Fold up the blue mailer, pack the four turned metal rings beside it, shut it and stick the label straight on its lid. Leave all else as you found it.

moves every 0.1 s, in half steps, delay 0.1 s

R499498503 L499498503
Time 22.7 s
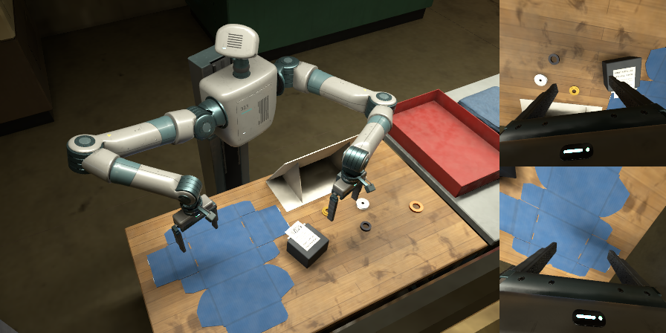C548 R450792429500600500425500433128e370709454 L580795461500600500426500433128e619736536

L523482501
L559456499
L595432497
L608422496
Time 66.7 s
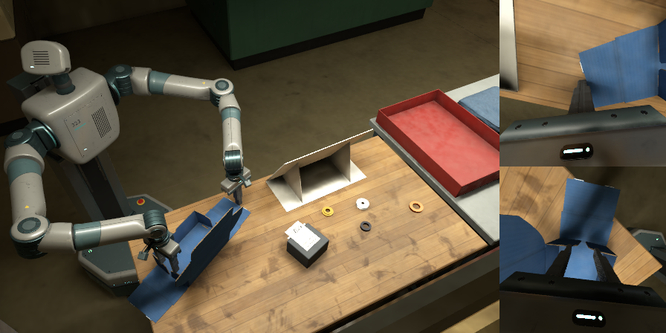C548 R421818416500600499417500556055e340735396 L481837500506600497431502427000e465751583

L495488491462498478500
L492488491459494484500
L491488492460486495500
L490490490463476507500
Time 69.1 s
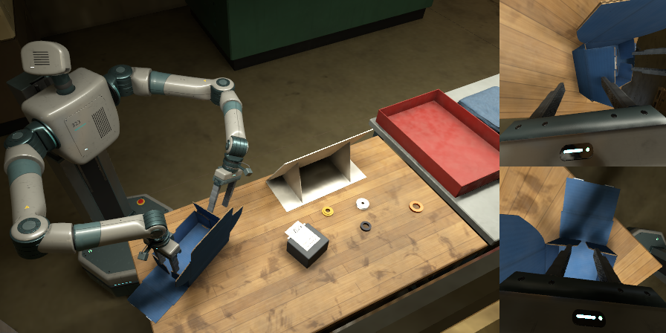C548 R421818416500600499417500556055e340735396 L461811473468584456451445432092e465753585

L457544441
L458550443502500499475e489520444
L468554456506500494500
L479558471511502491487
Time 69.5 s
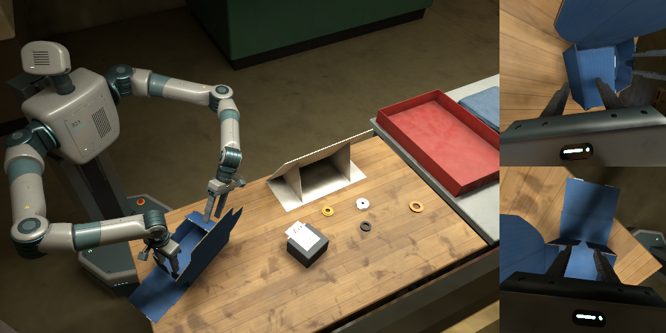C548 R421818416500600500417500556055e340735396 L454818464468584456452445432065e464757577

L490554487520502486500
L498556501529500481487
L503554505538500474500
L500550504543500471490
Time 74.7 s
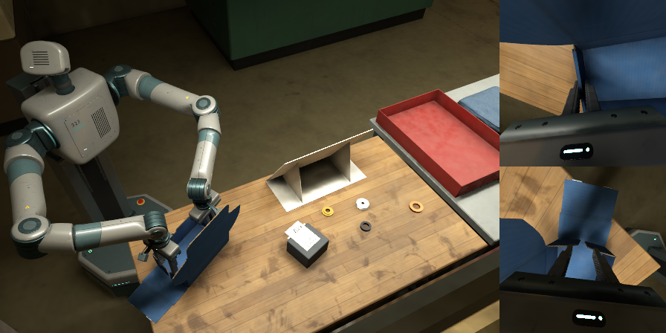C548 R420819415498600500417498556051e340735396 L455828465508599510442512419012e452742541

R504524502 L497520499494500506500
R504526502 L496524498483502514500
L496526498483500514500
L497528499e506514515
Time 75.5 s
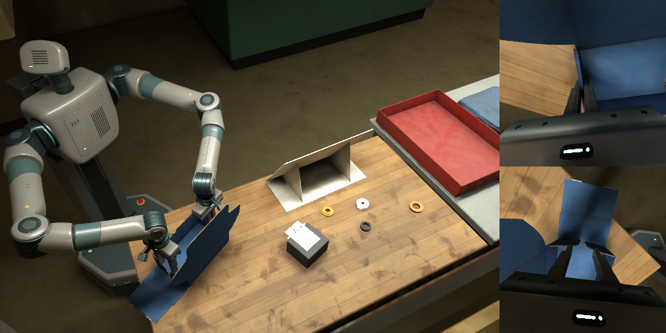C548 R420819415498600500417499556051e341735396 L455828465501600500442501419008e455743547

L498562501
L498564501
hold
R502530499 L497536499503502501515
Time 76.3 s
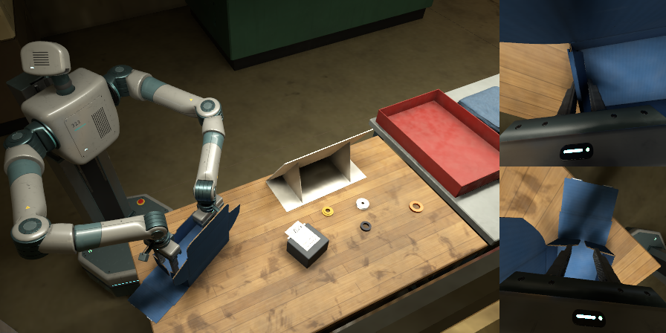C548 R420819415498600500417498556054e340735396 L455836464500600501442501419024e455748546

L501456502
L501414502
L503382501
L503378501502500499500e501430502
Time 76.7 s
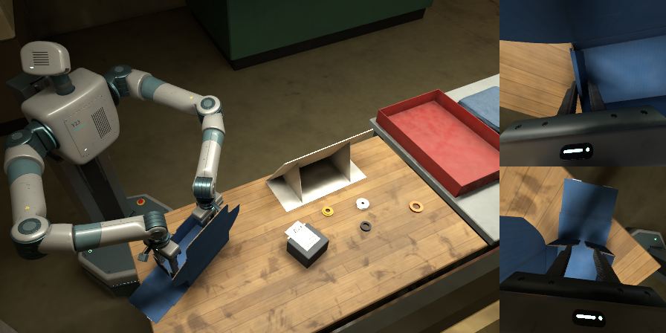C548 R420819415498600500417499556054e340735396 L454830464501600501442501419024e455744546

L501412502505500497500e494442490
L501454502510500494475
L499496503
L500518500
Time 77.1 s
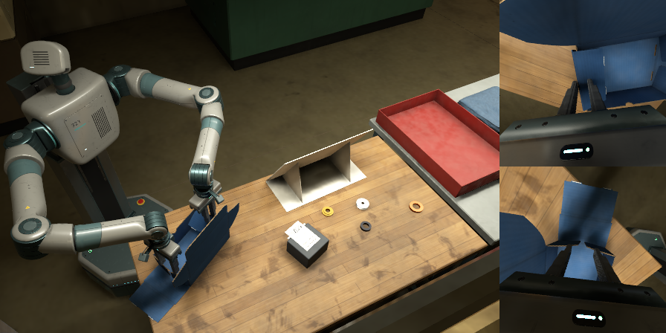C548 R421819415499600500417499556055e340735396 L455814465502600503442504419017e455734546

L500532500
L499540498
L496538498500502500500
R495524498 L494532494
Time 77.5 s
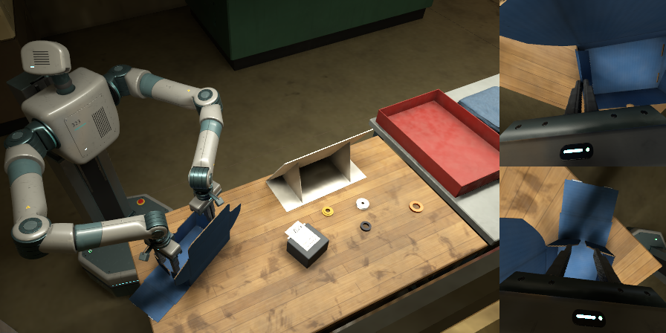C548 R421819416499600500417499555055e340735396 L456818466504600506443507418006e454736545

R495500498 L494534494
R490476494504494502489 L494532494
R469470469503462501500 L494528494493502504500
R445472439502426499478 L493524492490502506500
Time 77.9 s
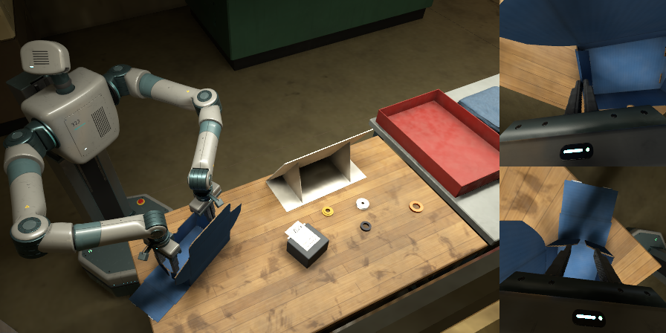C548 R420818416499600500416499555054e340735396 L456818466505600507443509419006e454736544

R423488417499398498500 L494522494
R416498409499388498489
R424514410499384498500
R433528411500384500489e434516480
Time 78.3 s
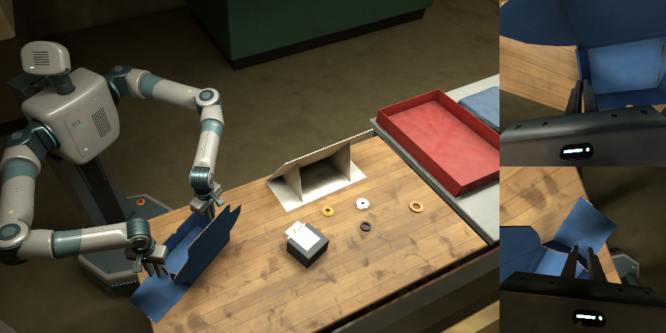C548 R409814404500600500400500508021e326734390 L456818465503600504442505419006e455737546

R444544414500384500500e448522486
R452554415498384501490e460522490
R457562421498390501500
R462564429498402501500
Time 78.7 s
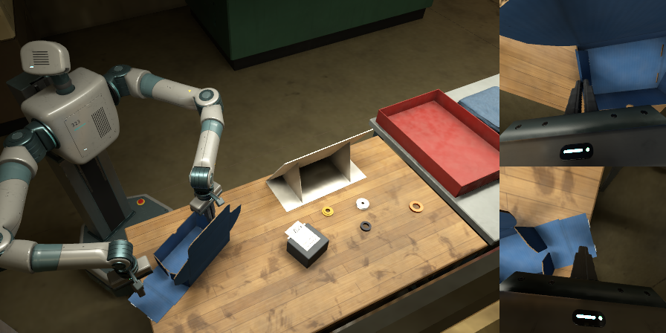C548 R399820389501600500418501443000e315737387 L456818465503600504442505419006e455737546

R475568452498430501500
R484568472498460501500
R494550490
hold
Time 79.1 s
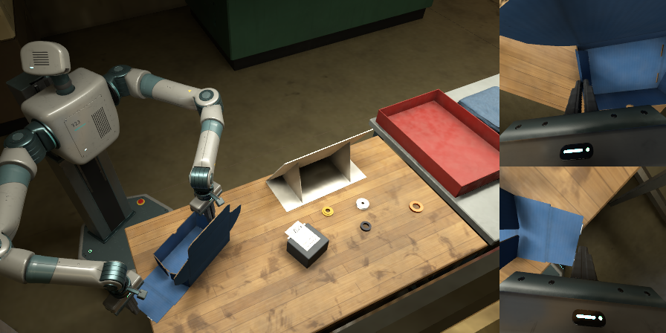C548 R394832379500600500451500413000e312743387 L456818465503600504442505419006e455737546

hold
hold
hold
R503456505500506500510
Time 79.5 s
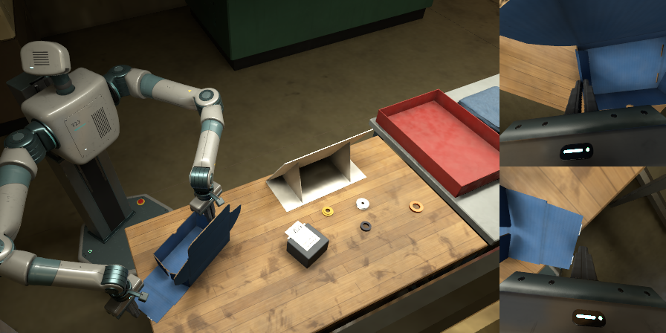C548 R393835379500600500453500412000e312744387 L456818465503600504442505419006e455737546

R508416514500518500518
R521398534502552499500
R534412556502584499517e528458505 Le497516499
R545430571500608500500
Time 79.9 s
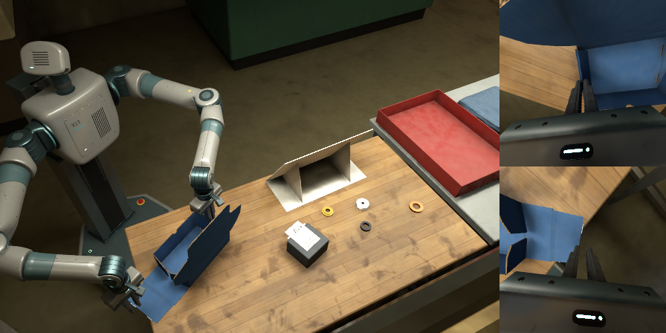C548 R395823382501600500439500421032e311740387 L455818465503600504442505419006e455737546

R548440576501616502513
R555454581501618502500
R563466586501618502512
R572480595501618502500e587486527
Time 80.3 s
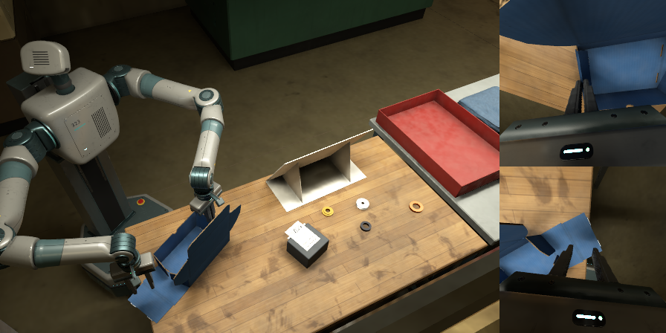C548 R404813394500600500403500476060e318734388 L455818465503600504442505419006e455737546

R577490599501620502500e595486533
R573506592501608502504e589494535
R559528572501586502500e575510531
R538542547502556499500
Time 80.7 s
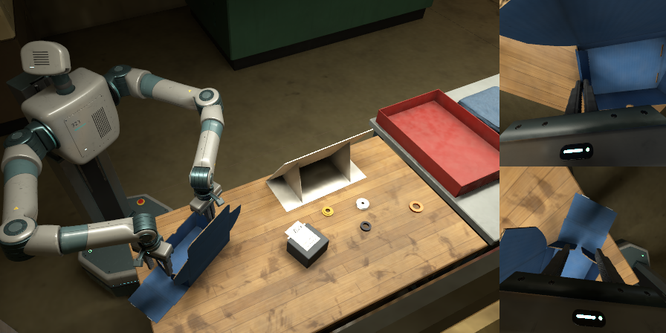C548 R417812410499600500409499541064e333732393 L455818465503600503442504419006e455737546

R518544524502530499500
R506538510
R502528503
R501526502500500500493
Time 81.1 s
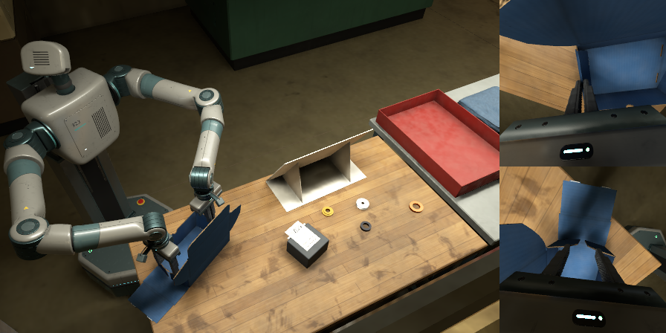C548 R420818415499600501419499558064e339735396 L455818465503600503442504419006e455737546

R500528500
R497528499501498502492 L495522498499502503514
R497528499
hold
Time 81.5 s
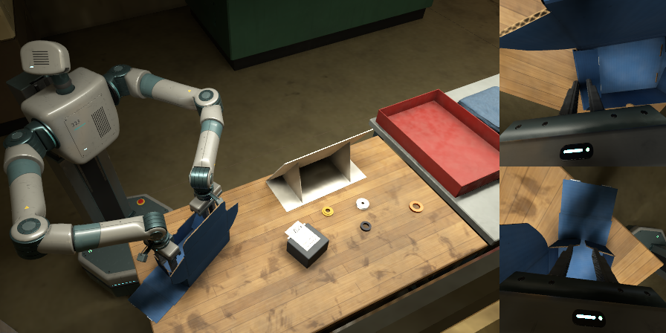C548 R420819415500600500419499558048e340735396 L455818464503600503442504419020e455737546

hold
L498522501498500501505
L500528500
L501540497499498503508
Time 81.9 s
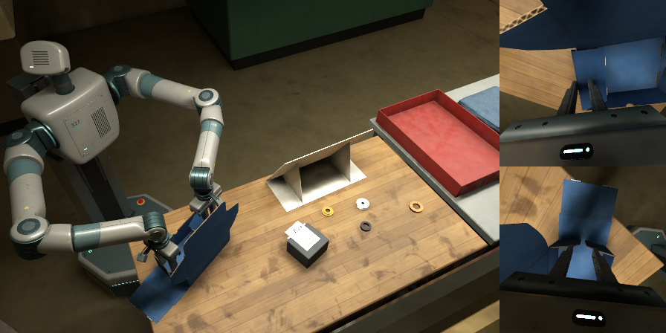C548 R420819415500600500419500558048e340735396 L455818464503600503442504419026e455737546

L497560495
L495572491e494540490
L497566495500500500500
R497524499 L498546497500500500488
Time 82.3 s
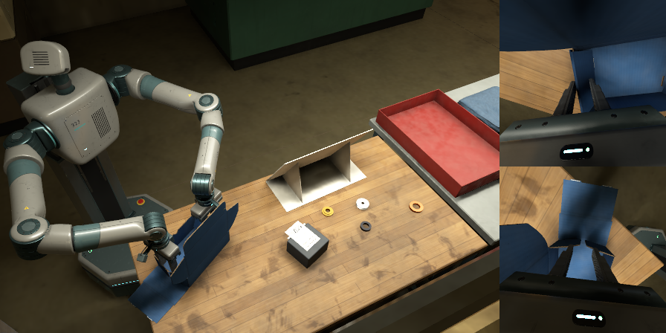C548 R420819415500600500419500558048e340735396 L455827463501600503442503418034e454742545

L501528502498500501500
L504514507497500502470
L504510507
L499508503
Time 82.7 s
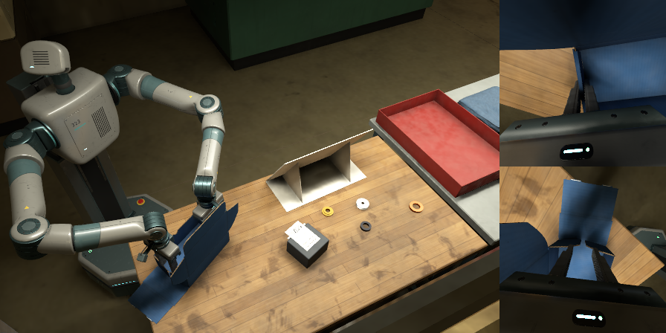C548 R421819415500600500419500558047e340735396 L455831464500600501442501418008e455744546

hold
hold
hold
L499510503502500499508
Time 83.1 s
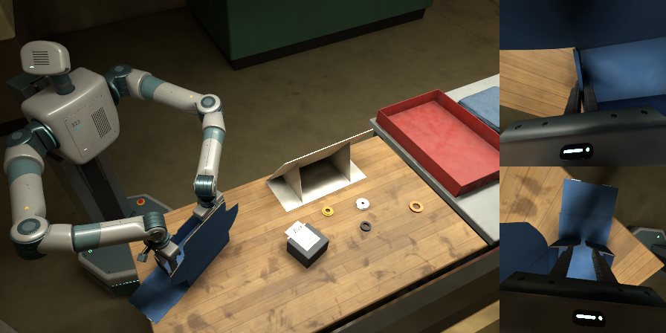C548 R421819415500600500419500558047e340735396 L456831464500600501442501418008e455745547

L499516503
L499524503
L499530503
L499536503
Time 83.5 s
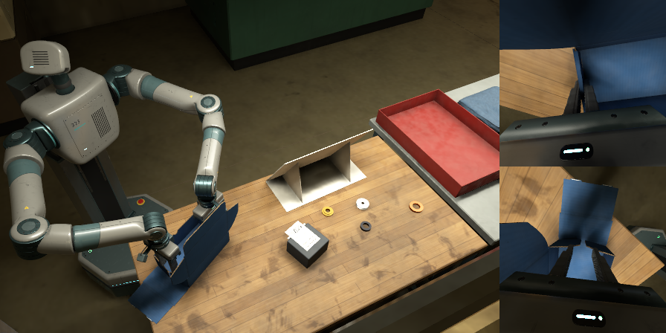C548 R421819415500600500419500558047e340735396 L455831464501600500442501418009e455745547

L499538503
L499534503
L499528503
hold
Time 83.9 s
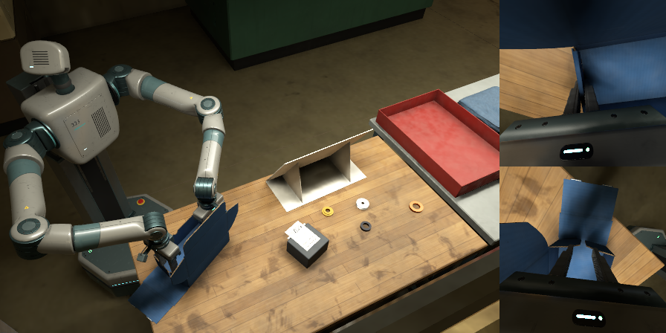C548 R421819415500600500419500558047e340735396 L456834464500600500442500418009e455747546

hold
hold
hold
R496524500504498502497 L498514501
L499512498502500499513
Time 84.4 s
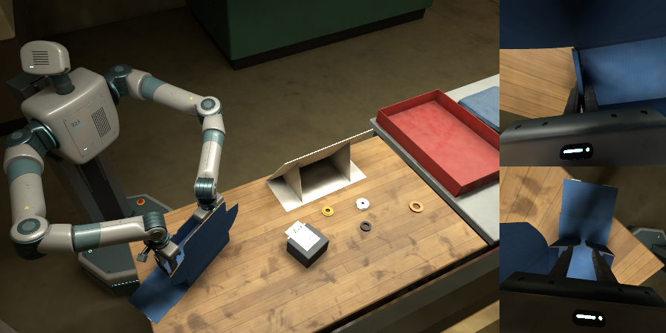C548 R421819415500600500419500558047e340735396 L456834464501600500442501418009e455747546

hold
R496522500501500502500
hold
L499492503
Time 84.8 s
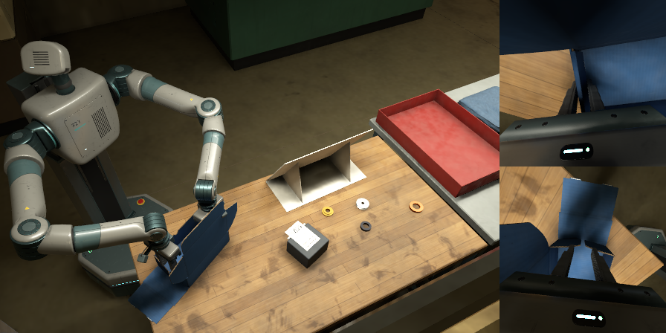C548 R421819415500600501418499558043e340735396 L455836464501600501442501418022e455748546

L499456503
L501416502
L500384500
L503380501e501426497
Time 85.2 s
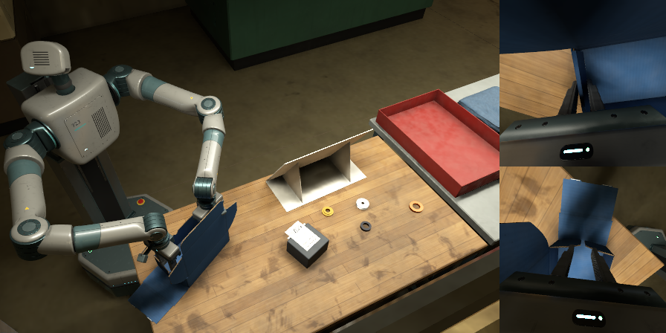C548 R421819415499600500419499558043e339735396 L455830464501600501442501418022e455745546

R497522502 L502414503504500500500
L503454505507500496500
L503486505507500496500
hold
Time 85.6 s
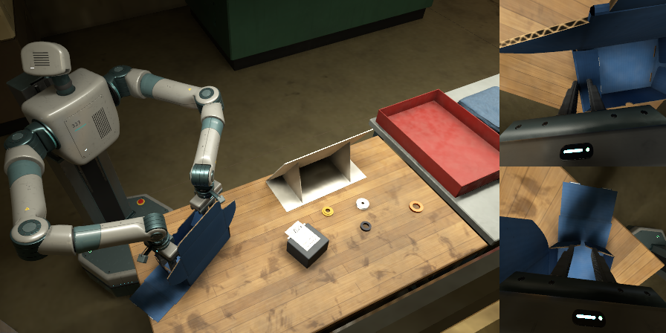C548 R421820414499600500419499558043e340736396 L456815464502600502442503418022e455735547

hold
L499500503500500500478
hold
R497518502
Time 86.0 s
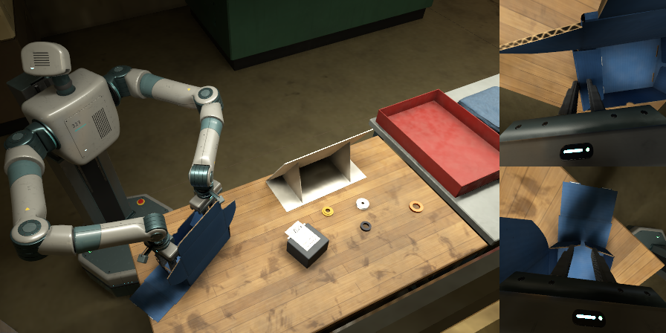C548 R421820415499600501419499558043e340736396 L456814464503600504442505419010e455734546

hold
L501502502
L500514500
L500526500
L498534501
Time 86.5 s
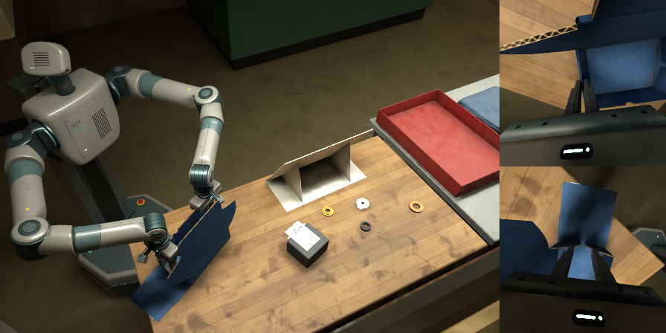C548 R421819415500600500419499558043e340736396 L456815465503600504442505419008e455734546

L497536499
L495530496
L494524494
L494524494
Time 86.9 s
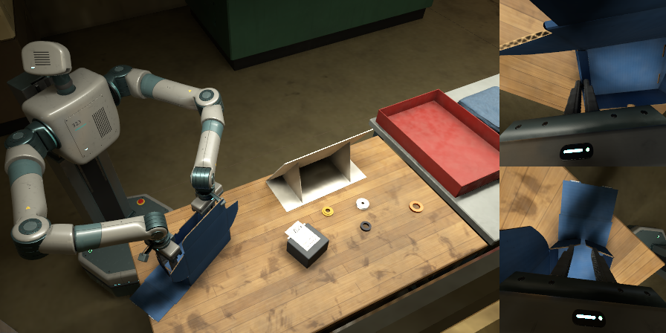C548 R421819415500600500419500558044e340736396 L457819466503600504442505418008e455737546

hold
hold
R496520500 L497524495498500501512
R498520504 L499526498499500503518
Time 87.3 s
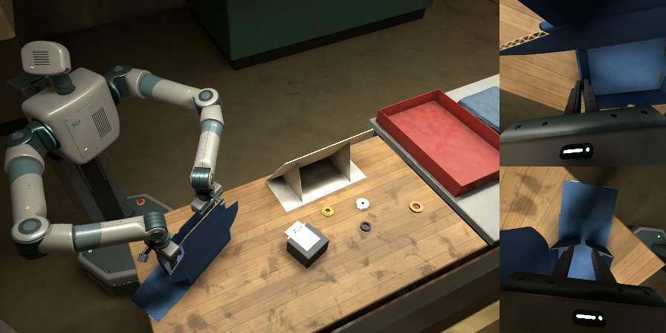C548 R421819415500600500419500558044e340736396 L457819466504600505442506418008e455737545

L500524500497500502500
L501514502497500502508
L497526499497500502500
L496538498
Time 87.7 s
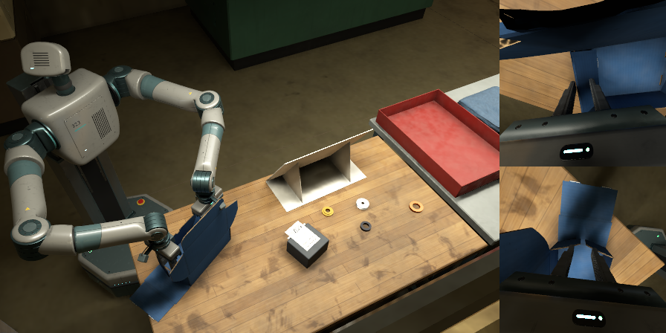C548 R421819415499600501419499558043e340736396 L456823465502600504442504419034e455739546

L495546496
L496544498500500500487
L500532500498500501500
L500520500495500503500
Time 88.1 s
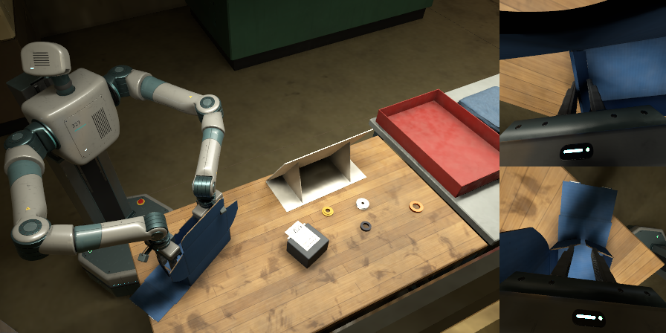C548 R421819415499600500419499558043e340736396 L456830465502600503442504418022e455744545

L502512503
L504504507e503500505
hold
hold
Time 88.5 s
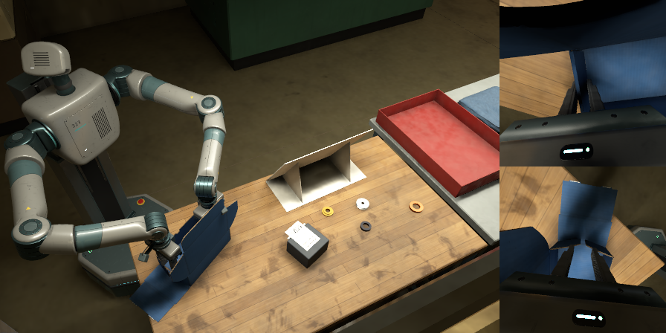C548 R421819415499600500419499558043e340736396 L456832465501600501442501418022e455746547

hold
L502500503500500500478
hold
hold
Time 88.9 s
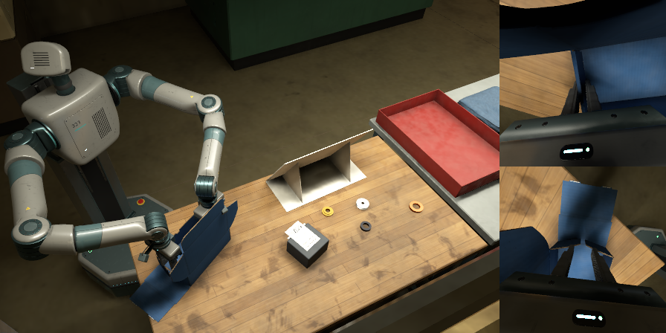C548 R421819415499600500419499558043e340736396 L457832466501600501442501418009e456745547

hold
hold
hold
L498500501503500498500
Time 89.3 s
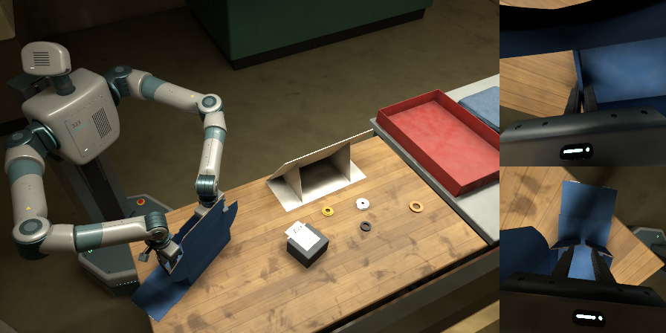C548 R421819415499600500419499558043e340736396 L457832466500600501442501418008e456745548

L501502502509500492500
L503506505518500487500
L504510507526500481500
L505516509535500476500
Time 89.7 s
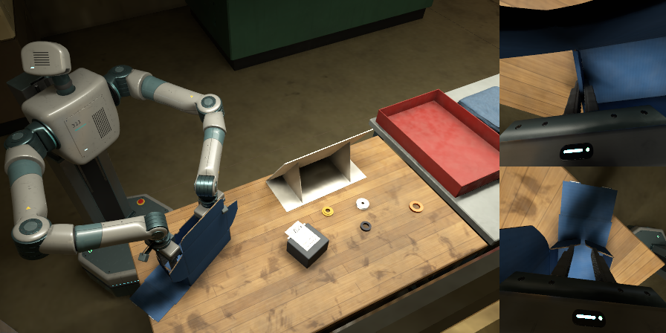C548 R421819415499600500419499558043e340736396 L457831466502600502442503418008e456745547

L506518510540500473500
L506518510538500474500
L505516509531500478500
hold
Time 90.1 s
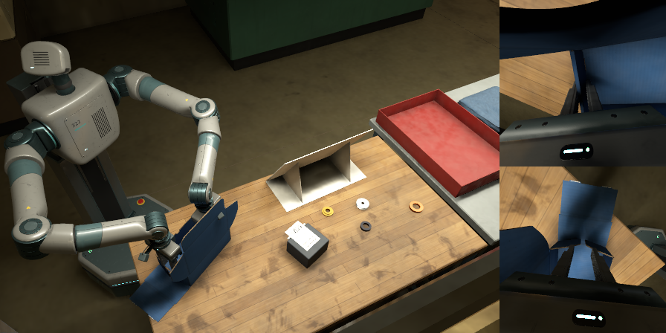C548 R421819415499600500419499558043e341736396 L457832467510598515443518420018e451744539

L501518506518500487500
L500520504515500489511
L500520504511500491500
L497512499505500497512
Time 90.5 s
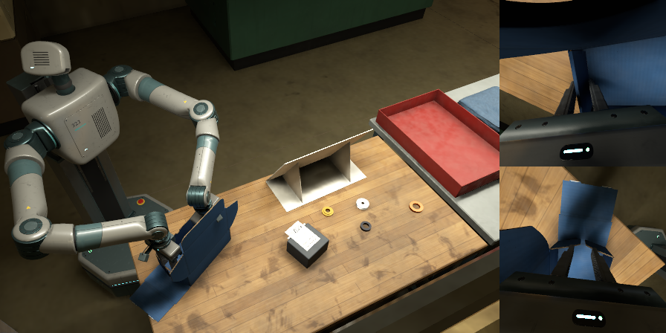C548 R421819415499600500419499558043e341736396 L457834467512597518444522421030e450744537

L492494491488500507500
L486486483477500516503e522494538
L487472482477500516500
L490460487482500513500
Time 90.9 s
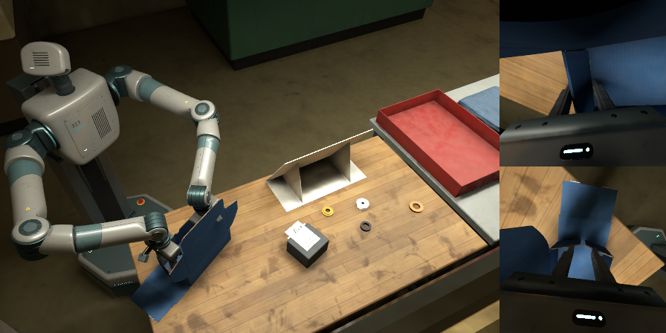C548 R421819415499600500419499558043e340736396 L456834465508599512443514419045e451745538

L496466493
L500480500
hold
hold
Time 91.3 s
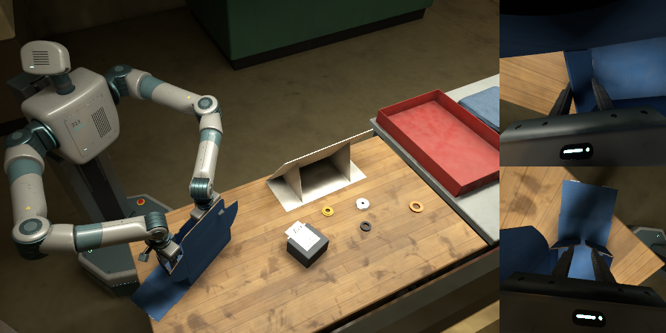C548 R421819415499600501419499558043e340735396 L455829463504600506442507419045e453742542

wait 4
L499500503
hold
hold
L501500502
hold
hold
L498502508486502483490
L494502517471502466476
